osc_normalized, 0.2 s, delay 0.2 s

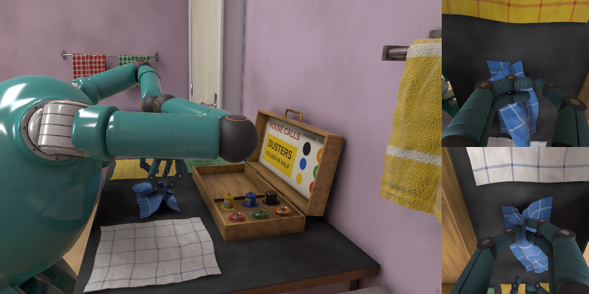R 323 -90 70, 0 0 -100, -98 20 0, 0, tips 0 4 144, 12 23 146, -12 19 145. L 321 95 51, -5 1 -100, 97 -22 -5, 10, tips 0 42 145, 12 15 124, -12 15 125. Base. Camera 80 -899 413, 44 86 -25, 89 -45 2

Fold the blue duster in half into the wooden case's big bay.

[0.000, 0.000, 0.000, 0.000, 0.000, 0.000, 1.00, 0.000, 0.000, 0.000, 0.000, 0.000, 0.000, 0.000, 0.000, 0.000, -0.032, -0.005, -0.003, 0.000, 0.000, 0.000, 0.94, 0.000, -0.016, -0.010, 0.000, 0.000, 0.000, 0.000, 0.000, 0.000, 0.000, 0.000, 0.000]
